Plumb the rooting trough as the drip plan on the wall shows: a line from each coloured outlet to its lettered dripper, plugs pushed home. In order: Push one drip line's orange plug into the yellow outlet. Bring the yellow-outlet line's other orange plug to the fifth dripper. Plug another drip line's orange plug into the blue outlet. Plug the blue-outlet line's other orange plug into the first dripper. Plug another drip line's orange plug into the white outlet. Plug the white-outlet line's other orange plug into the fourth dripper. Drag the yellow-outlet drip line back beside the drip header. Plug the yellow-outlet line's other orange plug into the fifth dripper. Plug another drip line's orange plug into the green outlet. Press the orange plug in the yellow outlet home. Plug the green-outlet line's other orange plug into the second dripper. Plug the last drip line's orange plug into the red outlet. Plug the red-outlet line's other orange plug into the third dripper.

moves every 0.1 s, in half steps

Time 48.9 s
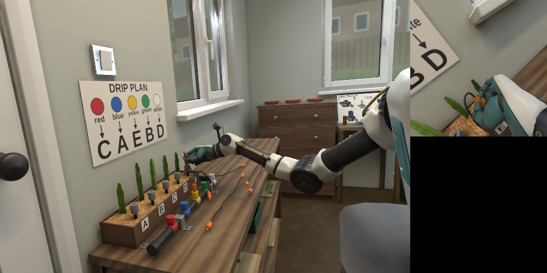C510 R473571499413537466464501593001t518535607i519558609m507544566r490540558l479540553e577570432

hold
Rt502514492i503485491r499500500
Rt500499500i500499500m500500501r500499501l500499501
Rt500498500i500502500
Rt500496500i500504500
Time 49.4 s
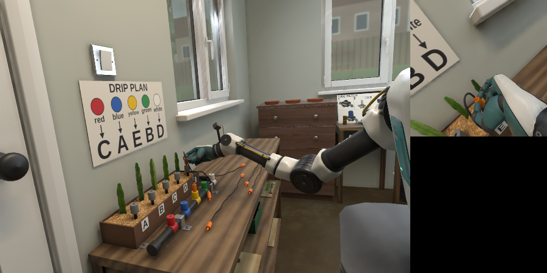C510 R473571499413537466464501593003t518533607i518559609m507544565r490540558l478540553e577570432

Rt500494500i499507499m500500503r500500502l500500502
Rm500500505l501499502
Rt500499500i500502499m500500506r500501504l501498503
Rm500500505r500500504l501499503
R500494496i500499500m500500504r500499503l500500502
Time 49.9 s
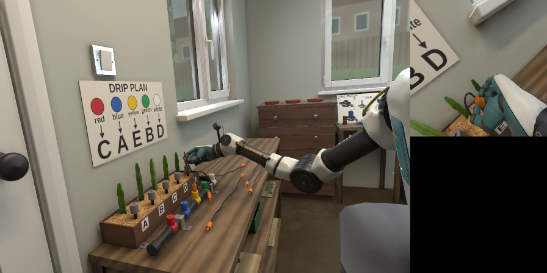C510 R473571498413537466464501593010t518529607i518564608m507543572r491540563l479538557e577570432

R498496496r500500502l500500502
R496496496t500505500i500495500r499500503l500501503
hold
Ri501495500r500500502
Ri501495500
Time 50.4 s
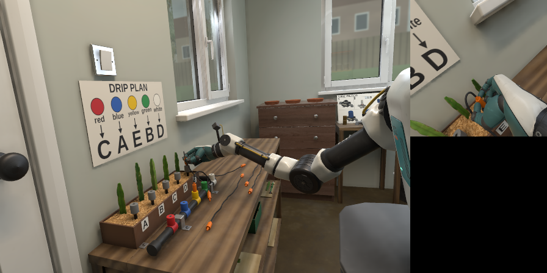C510 R473571498413537466464501593004t518533607i518560608m507543574r490540566l479539560e577570432

Rt500502498i501495498l500500499
Rt502514492i503485491m500500498r500500498l500500498
Rt503524484i505478483m500500497r500500497l500500497
Rt504526482i506476482m500500497r500500497l501500497
Rm500500497r500500497
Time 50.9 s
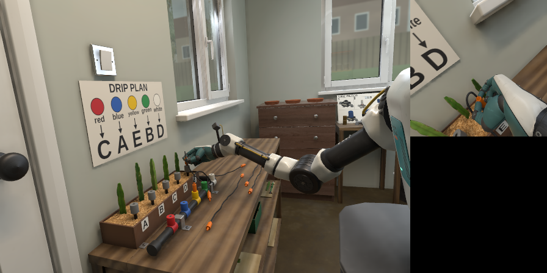C510 R473571498413537466464501593000t518535605i519557607m507544571r490540563l479539557e577570432

Rt504525484m500500497r500500497l501501498
Rm500500497r500500497l500500498
Ri506475482m500500497r500500497l500500498
R502494496502500500500
Rt504525483i506475481m500500497r500501497l500501498
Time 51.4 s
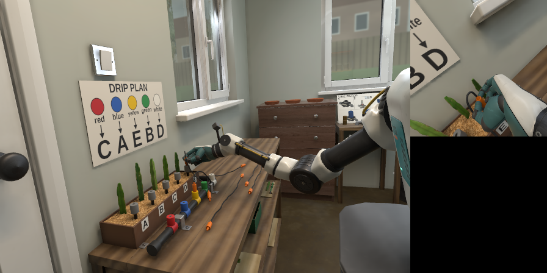C510 R473571498413537466464501593000t518536605i518557608m507544567r490540559l479540554e577570432

hold
hold
R500500498504500502500m500501498r499501499l500501499
R500510498512500505500
R502518498520500507500
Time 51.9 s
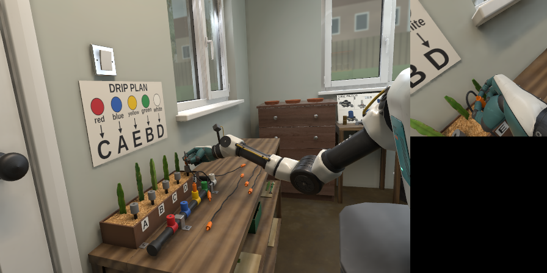C510 R473572498413537468464495593000t519536605i518557608m507545563r490541557l478542552e577570431

R502528496522500507500r500502499l500500499
R500534496522500507500
R500542496520500507500
R502540498516500505500t500522487
Rt500519489i505478483
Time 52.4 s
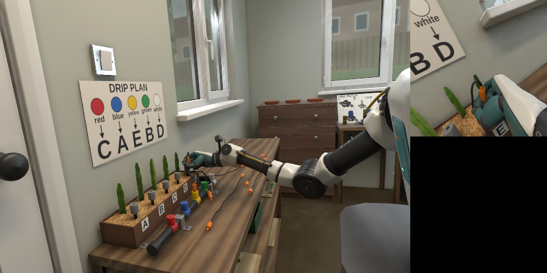C510 R471577498410536474465477591000t522542603i520550606m507545562r490543556l478541551e578573429

Rt500521486
R510510502t500522485i505479483
Rt500523483i505478481
hold
Ri506477479
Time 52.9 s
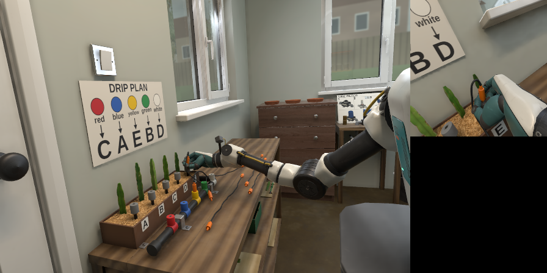C510 R471577498410536475465477591000t522543604i520550607m507545563r490543556l478541551e578573429

hold
hold
Rt500523482
hold
hold
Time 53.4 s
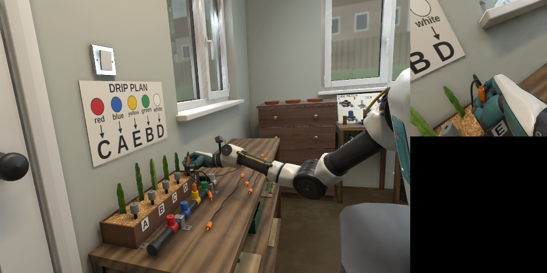C510 R471577498410536475465477591000t522543604i519550607m507545563r490543556l478541551e578573429

hold
hold
hold
hold
hold
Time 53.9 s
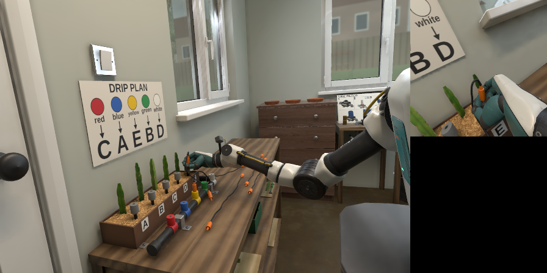C510 R471577498410536475465477591000t522543604i519550607m507545563r490543556l478541551e578573429

hold
hold
hold
hold
R510512502492500496500
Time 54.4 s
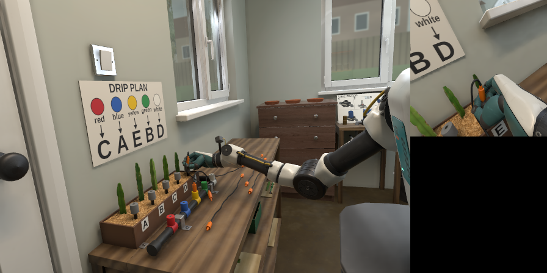C510 R471577498410536475465477591000t522543604i519550607m507545563r490543556l478541551e578573429

R510516502484500493500
R510520502484500493500
R510524502
hold
hold
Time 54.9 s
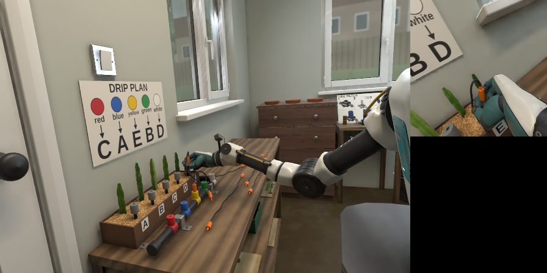C510 R471577498411536472465483592000t522543604i519550607m507545563r490543556l478541551e578572429

hold
hold
hold
hold
hold
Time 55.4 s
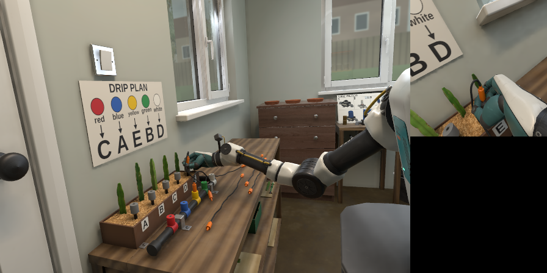C510 R471577498411536472465483592000t522543604i519550607m507545563r490543556l478541551e577572429

hold
hold
hold
hold
hold
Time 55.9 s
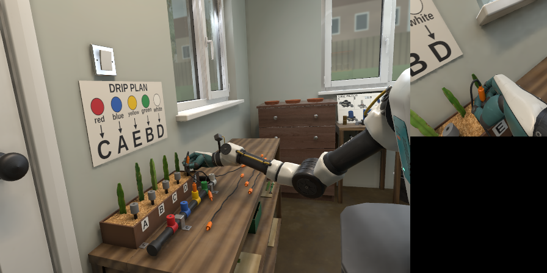C510 R471577498411536472465483592000t522543604i519550607m507545563r490543556l478541551e577572429

hold
hold
R506510498498500498500
R502496496500500500500t501523483i506478480
R502492496t499516488i504484486m500500502r500499502l500499501
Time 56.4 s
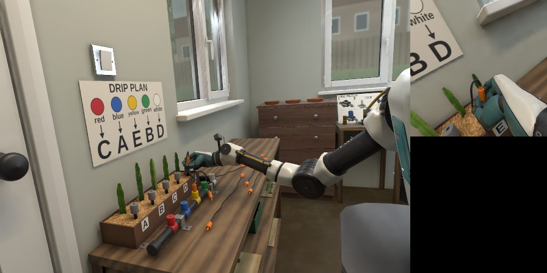C510 R471577498411537473465483592000t522543605i519550607m507545563r490543556l478541551e577573429

Rt497502498i501499496m500499507r500499504l501498506
Rt496491502i499510500r500497507l501498505
Rt495490503i498511501m499499510r500498507
Rt496490502i498508500m499500509l500500502
R500500496t497494500i499504500m499501508
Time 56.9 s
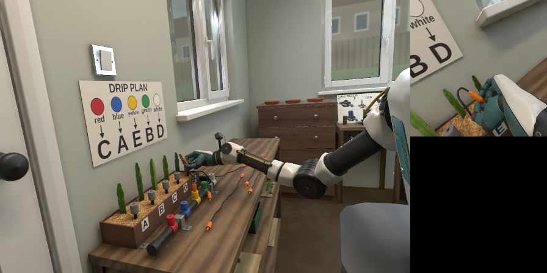C510 R472576498411537473465483592005t517532607i518561608m506543572r490540565l478539557e578573429

Rt499498500i500501500m500501506r500500502l500500502
R496502494498498500500t501501500m500501506
Rt501502500i500499500l500500502
hold
Rm499502505l501500501
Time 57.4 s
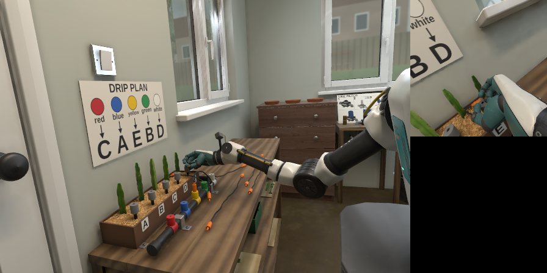C510 R472575498411537472464483592005t517532607i518562608m506543574r490540566l478539559e578573429

hold
hold
R500496494
R504488496m500501504
R506480496m500501503
R508474496500502500500t500494500i499506500
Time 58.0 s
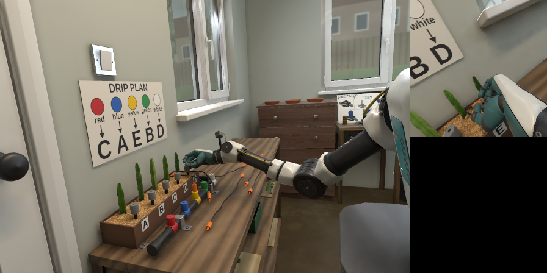C510 R472574498411537472464484592006t517532607i518562608m506544578r490540566l479539560e579573430

R516476491498508492500m500500499
R525482485497518482500m500500498
R533488475495528472500i500501500
R537492472494536466500m500500498
R541496470492542462500m500499498
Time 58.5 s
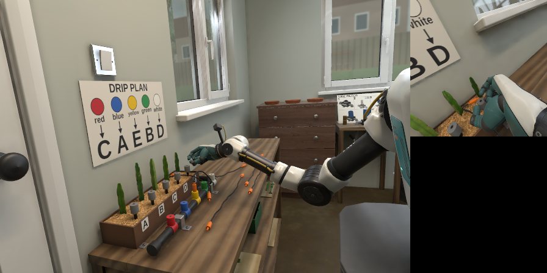C510 R479571495415550485478491597014t517527607i517567608m506544576r490540566l479539560e580578425

R541500470492544460500
R531506475492544460500
R519510483492540460500
R505512488494534466500
R500510492495526474500
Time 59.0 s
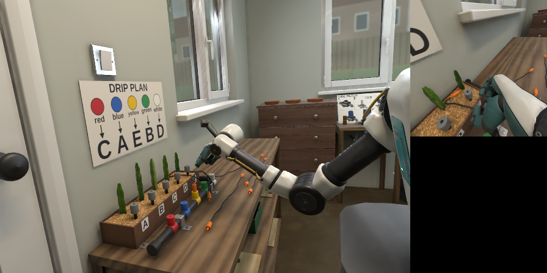C510 R486574491433574507510500599014t517527607i517567608m506543575r490540566l479539560e569578415

R498506496497516484500
hold
hold
hold
R500496496
hold
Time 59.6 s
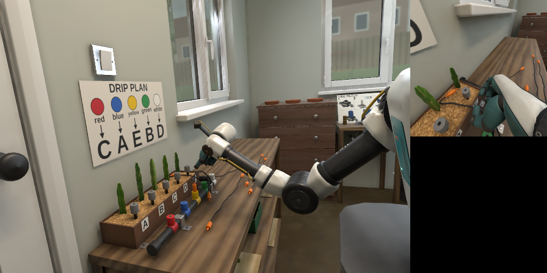C510 R486576491439578510517501599014t517527607i517567608m506543575r490540566l479539560e564576414

hold
hold
R510488494
R522476491500498498500
R539460484
R551450478500496496500
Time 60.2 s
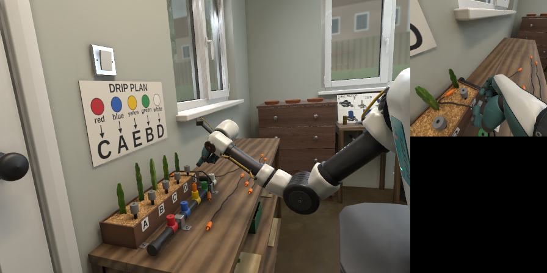C510 R489572490439579510516501599014t517527607i517567608m506543575r490540566l479539560e566577414

R561440475500498494500
R565434473500496494500
R555444476500498494500
R541458482
R521478489
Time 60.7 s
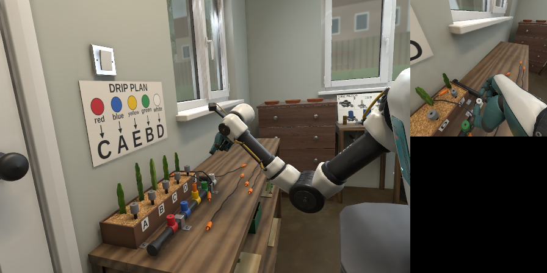C510 R503560485442581509515500599014t517527607i517567608m506543575r490540566l479539560e571578418

hold
hold
R500496498
hold
B500504500
B498516500
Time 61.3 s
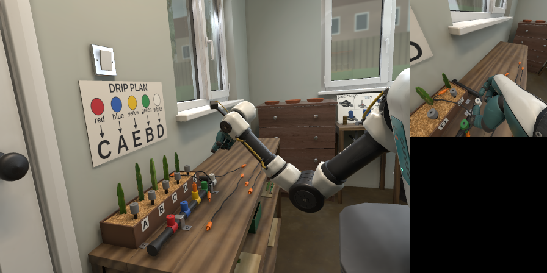C510 R503559484442581509515500599014t517527607i517567608m506543575r490540566l479539560e571578418

B496532500
B494546500
R497490488 B494553499
B494552499
B495543500
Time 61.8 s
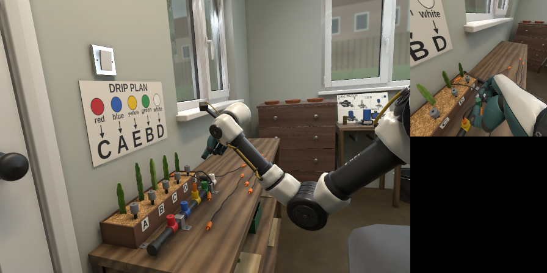C510 R494558460443581509515499599014t517527607i517567608m506543575r490540566l479539560e562577397

R506502508498500500500 B497529500
B499513500
hold
hold
hold
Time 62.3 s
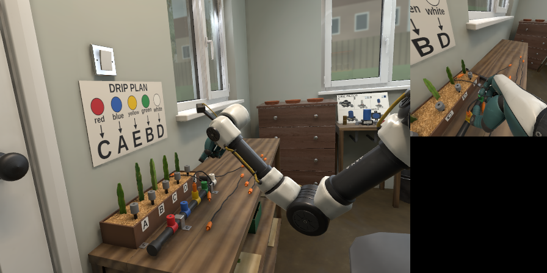C510 R493559457443581508515500599014t517527607i517567608m506543575r490540566l479539560e560577391

hold
hold
R500496496
hold
hold
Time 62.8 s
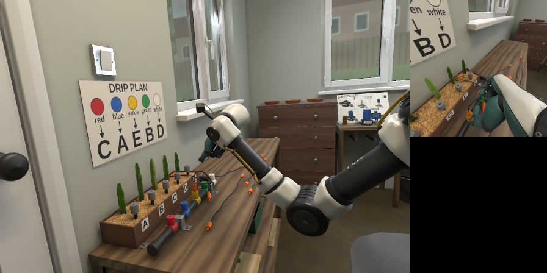C510 R493559456443581508515500599014t517527607i517567608m506543575r490540566l479539560e560577390

hold
hold
R502508500500496498500
R502524504500492496500
R506546508500488494500
R505562512500484492500
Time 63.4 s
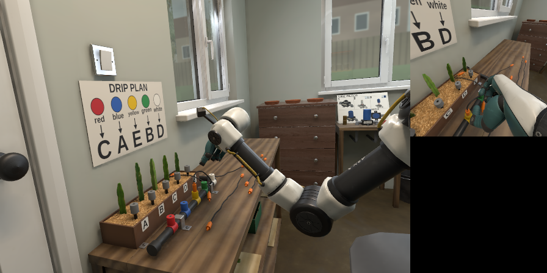C510 R493564457444583506510500599014t517527607i517567608m506543575r490540566l479539560e563579391

R507584516500478490500
R507596518501474488500
R509598518503474488500
R507590518500476490500
R505578514500478490500
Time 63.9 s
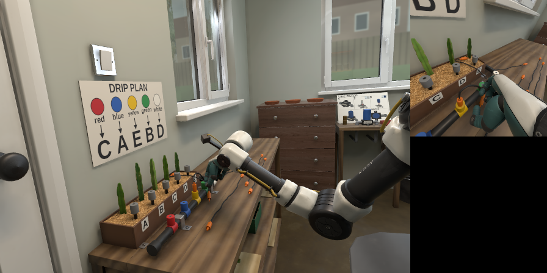C510 R495586462452588496491500600014t517527607i517567608m506543575r490540566l479539560e576583393

R505562512500482492500
R506546508502488494500
R504528504502492496500
R500518502
hold
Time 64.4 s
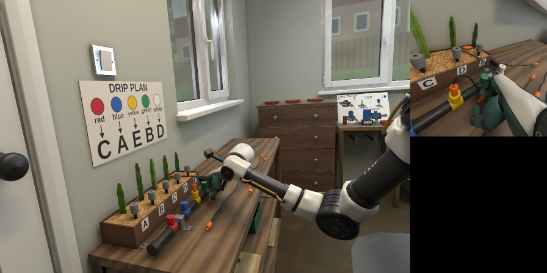C510 R496597464457590492481499598013t517527607i517566608m506543574r490540566l479539560e579584394

Ri500501500
Ri500502500
hold
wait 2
R496494498498520500500
R494494498498544500500
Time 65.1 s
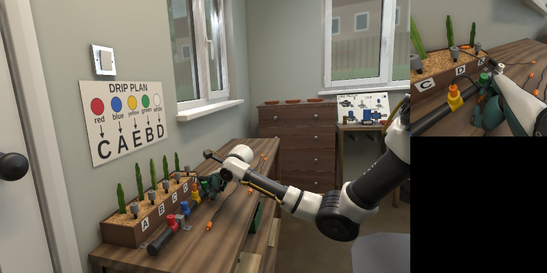C510 R496598464456590496489499599014t517527607i518567607m506543574r490540566l479539560e578584393

R488494497498558500500i499502501
R484496499500560500500
R486502501500548500500
R490510502500532498500
R496518502500516498500i500501501
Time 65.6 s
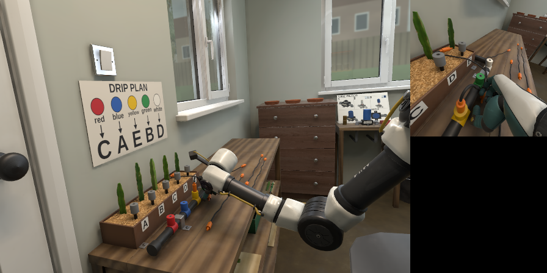C510 R493599465458590512527500596014t517527607i517567607m506543574r490540566l479539560e564583385

R500524500
R504524498500498500500
R508520494498492500500
R516514493498484500500
R527508489498474500500i499501501
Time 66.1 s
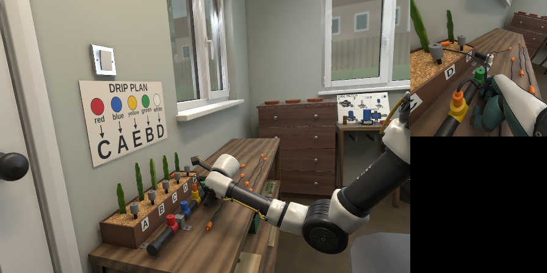C510 R495603465457590510522499598014t517526607i518567608m506543574r490540566l479539560e567585384

R537504488498462500500
R541502486498452500500
R541502486498446500500
R537502486498442500500i499500500
R531502489498440500500m501500500
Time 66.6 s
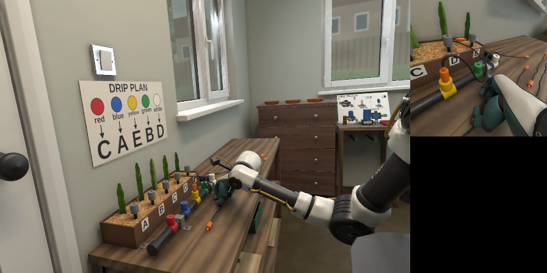C510 R503603462457590493482499598014t517526607i517568609m506543574r490540566l479539560e586587391

R524500491498442502500i499500499
R514494495498452502500
R504486496498460502500i500499499
R498476500498458502500
R498470504496452502500
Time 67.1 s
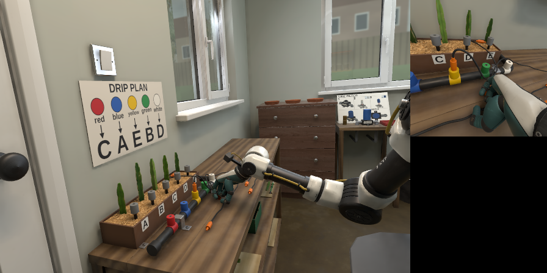C510 R505601461463590476446500584014t517526607i517567608m507543574r490540566l479539560e598580402

R502474510496444502500m499500500
R505482514496440502500
R507490518498440504500
R507492518498440504500
R507492516498442504500
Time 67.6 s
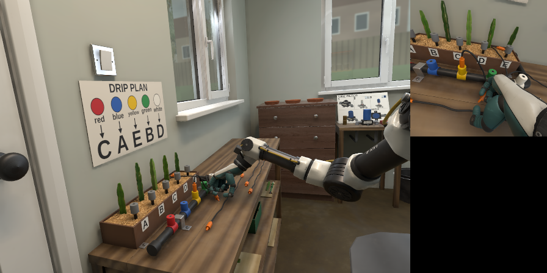C510 R507599464478588459413501549014t517526607i517567608m506543574r490540566l479539560e594569413

R505492514498446502500
R506494510500456502500
R504494504500466502500
R504494500500480502500
hold
